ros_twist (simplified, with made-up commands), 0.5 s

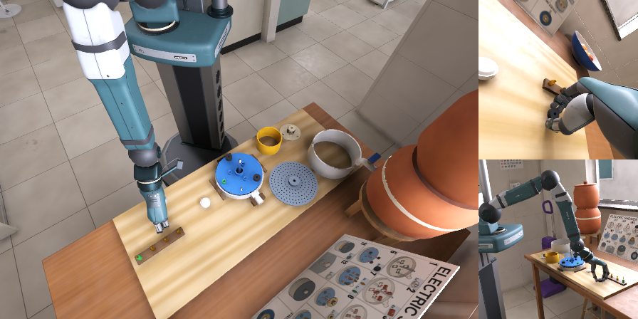R 579 150 34, 6 -12 -99, 91 42 0, 20, tips 15 27 125, 24 61 126, 7 62 125. Base. Camera 732 419 748, -51 -10 -86, -23 97 2

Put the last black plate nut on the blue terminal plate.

twist: {linear: {x: -0.002, y: 0.003, z: 0.006}, angular: {x: 0.00, y: 0.00, z: 0.01}}
gripper: {position: 0.002}
thumb: {thumb_x: 0.003, thumb_y: 0.036, thumb_z: -0.010}
index: {index_x: -0.001, index_y: -0.008, index_z: -0.003}
middle: {middle_x: -0.002, middle_y: -0.017, middle_z: -0.004}
cmd_vel: {linear: {x: 0.000, y: 0.000}, angular: {z: 0.000}}
